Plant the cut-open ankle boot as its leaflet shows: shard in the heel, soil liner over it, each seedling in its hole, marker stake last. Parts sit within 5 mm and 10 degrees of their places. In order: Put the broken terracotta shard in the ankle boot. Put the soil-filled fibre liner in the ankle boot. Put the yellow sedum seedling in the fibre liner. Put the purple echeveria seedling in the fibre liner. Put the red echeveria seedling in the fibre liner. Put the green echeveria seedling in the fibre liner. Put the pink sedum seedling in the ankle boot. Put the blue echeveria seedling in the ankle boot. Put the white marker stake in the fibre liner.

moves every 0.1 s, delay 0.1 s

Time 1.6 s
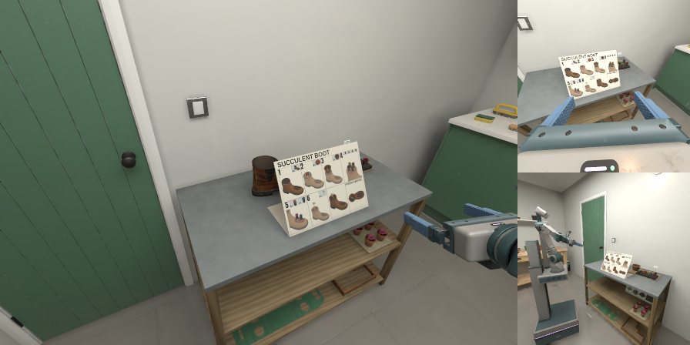C534 R593580336497539592599489508110e525531234

hold
R500498500
R500492500e500492500
R500484500e500483500
R500478500e500478500
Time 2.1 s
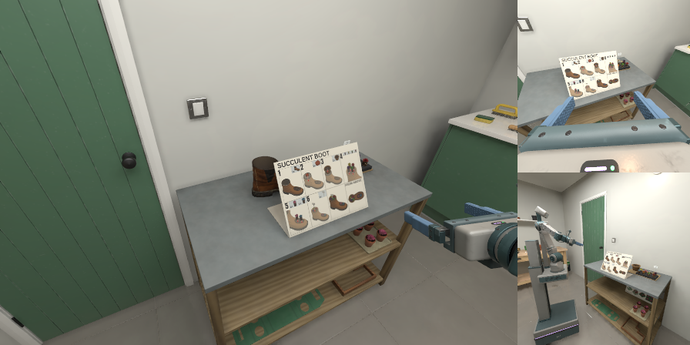C534 R593579336497539592599489508110e525532234

R500474500e499479499
R500474500e499480499
R500478500e500480500
R500480500e500479500
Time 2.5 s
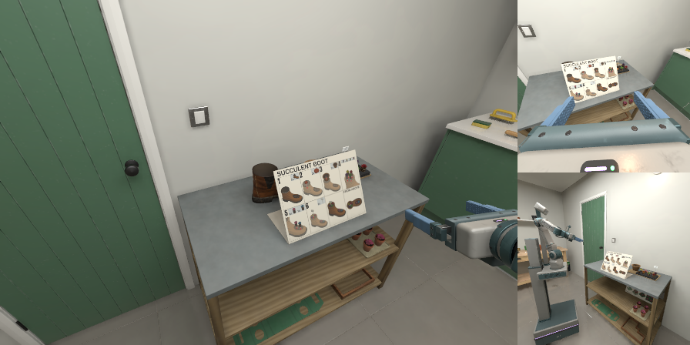C534 R593578336497540592599489508110e525532234

R500480500e500479500
R500480500e500479500
R500479500e500479500
R500480500e501479501
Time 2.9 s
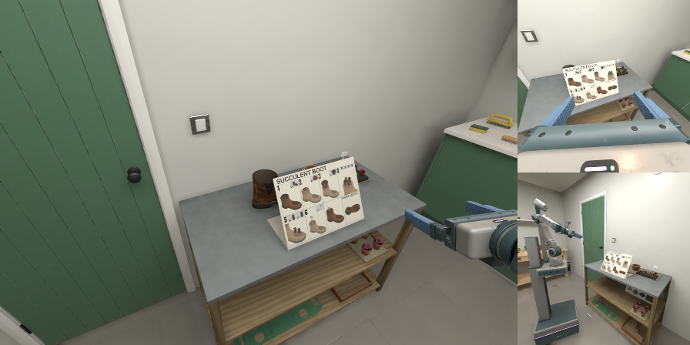C534 R592578336497539592599489508110e525532234

R500485500e502478501
R501493500e502485501
hold
hold
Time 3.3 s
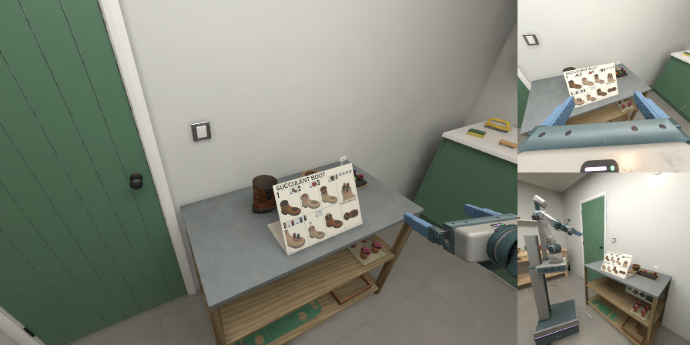C534 R593580336498539592599489508110e525531234

R499499500
hold
hold
Re503501495
Re507503488
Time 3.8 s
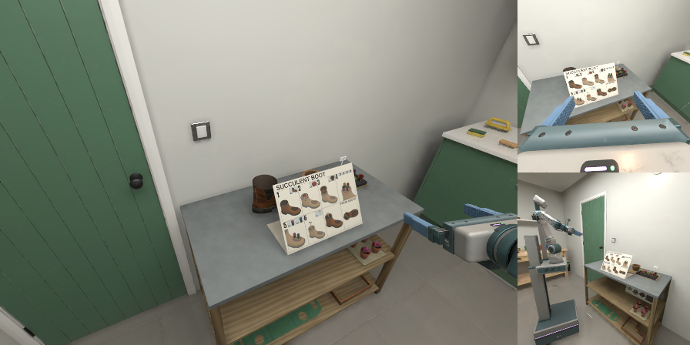C534 R593580336497539592599489508110e525531234

Re510504484
Re512505483
Re512506483
Re510505486
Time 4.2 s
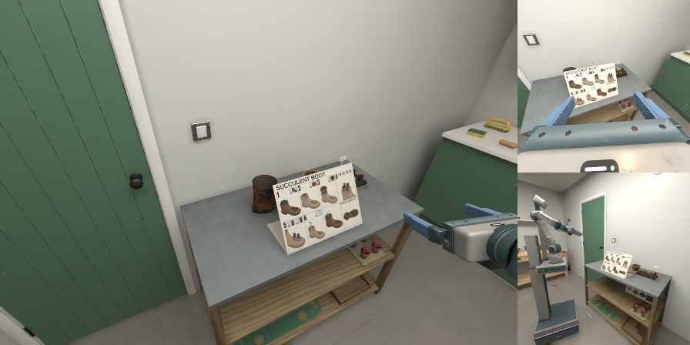C534 R592580336497539592599489508110e529532228

R500499500
hold
hold
B500500499
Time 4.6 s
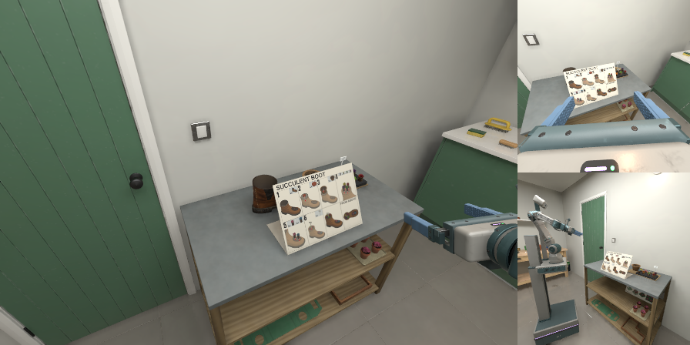C534 R593580336497539592599489508110e532534224

B500500495
B500500486
B500500475
R501500500 B500500465
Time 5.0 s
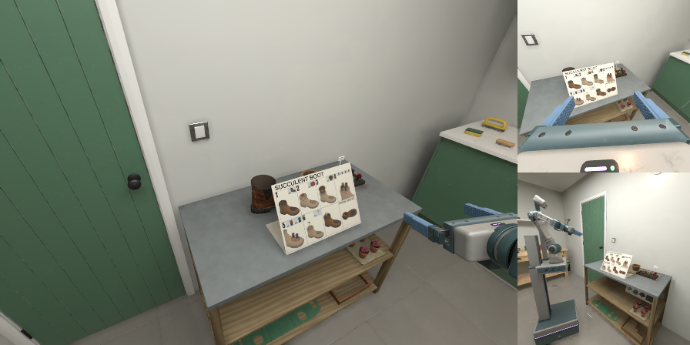C534 R592580336497539592599489508110e532534225

B500500457
B500500450
B500500443
B500500436
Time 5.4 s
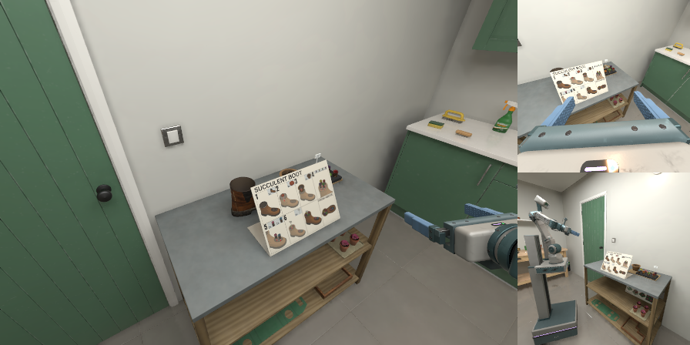C534 R593580336497539592599489508110e532534225

B500500430
B500500425
B500500422
R501500499 B500500419
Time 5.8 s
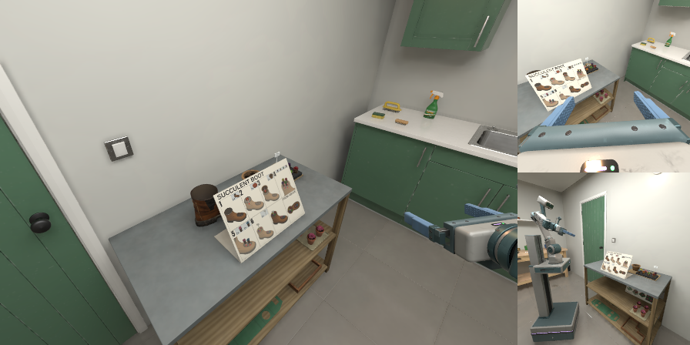C534 R593580336497539592599489508110e532534225

B500500418
B500500417
B500500418
B500500420
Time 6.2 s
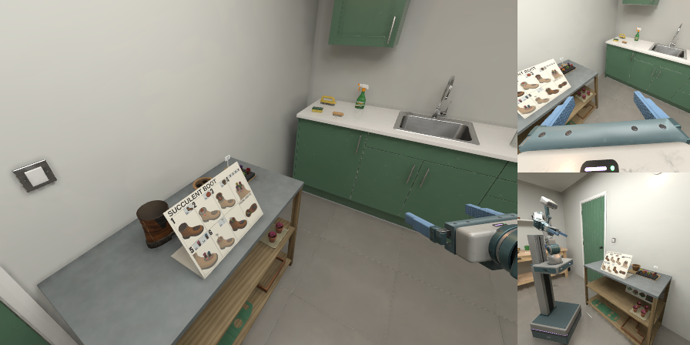C534 R593580336497539592599489508110e532534225

B500500424
B500500429
B500500434
B500500440
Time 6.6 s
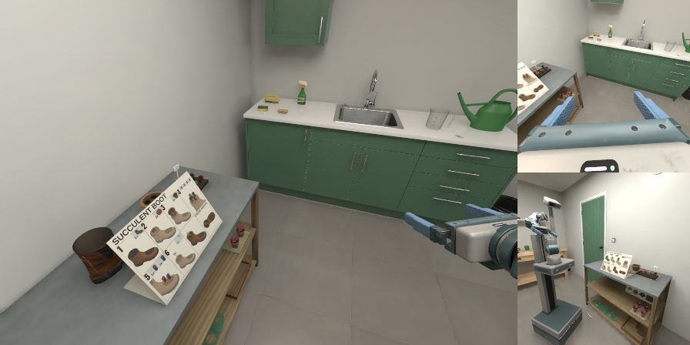C534 R593580336497539592599489508110e532534225

R499500501 B500500447
B500500455
B500500463
B500500472
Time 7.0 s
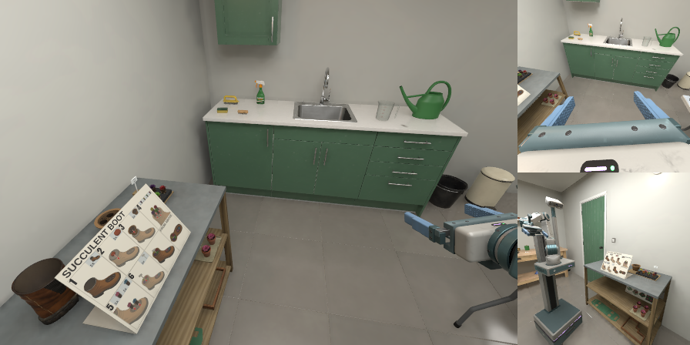C534 R593580336497539592599489508110e532534225

B500500482
R499500500 B500500492
B504500496
B513500492
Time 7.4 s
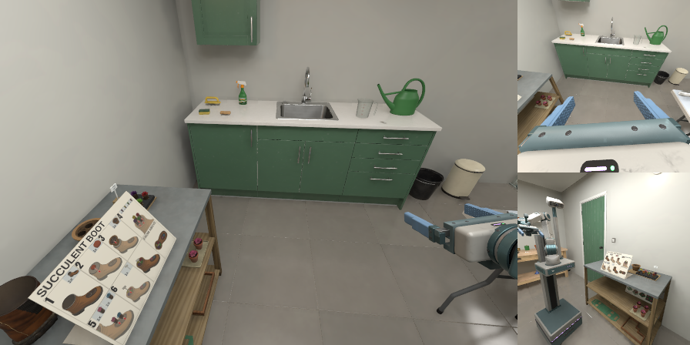C534 R593580336497539592599489508110e532534225

B526500483
B538499475
R501501503 B548499468
B555498463
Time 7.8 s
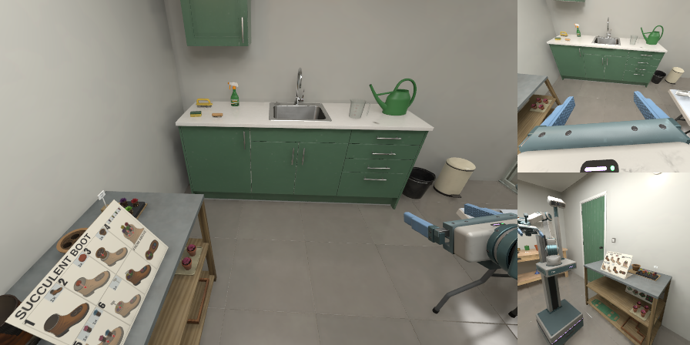C533 R592580336497539592599489508110e532534225

B561498460
B564497457
B564497458
B562497459
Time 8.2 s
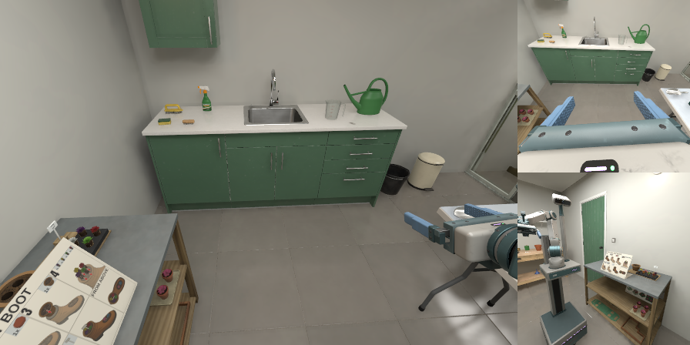C534 R593580336497539592599489508110e532534225

B558498464
B552498468
B543499473
B532499480
